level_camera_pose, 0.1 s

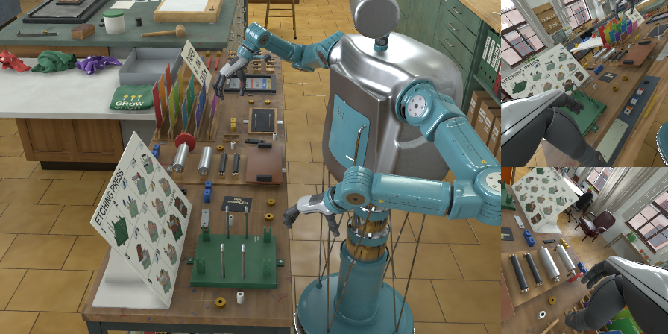R -66 739 1661, 0 100 0, -93 0 -36, 59, tips 15 10 124, 21 84 125, 4 85 125. L 158 809 1008, 9 97 21, 92 0 -39, 96, tips 15 12 123, 21 -106 124, 4 -106 125. Base. Camera 949, 0 53 85, 100 0 0
R484685665500600500407500464059t500500500i500500500m500500500 L540702502509597521592500461096t500500500i500500500m500500500 B500500500

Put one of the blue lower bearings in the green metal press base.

R483685665500600500407500464060t500499500 L540702502509597521592500462096m500501500
